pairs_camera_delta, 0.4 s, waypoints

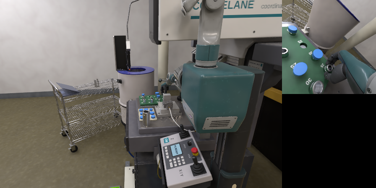R 219 1 1553, 1 93 36, -32 -34 88, 23, tips 14 28 124, 24 66 125, 6 67 125, -10 42 56, -22 42 51. Base. Camera 610, -3 -93 -36

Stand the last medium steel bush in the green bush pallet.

position x=+4 y=-30 z=-23 rotation rx=+0.0 ry=+0.1 rz=-0.3 grip=+1 thumb thumb_x=+0 thumb_y=+0 thumb_z=+0 index index_x=+0 index_y=+0 index_z=+0 middle middle_x=+0 middle_y=+0 middle_z=+0 ring ring_x=+0 ring_y=+0 ring_z=+0 little little_x=+1 little_y=-1 little_z=+1 | base forward=+0 left=+0 turn_left=+0.0
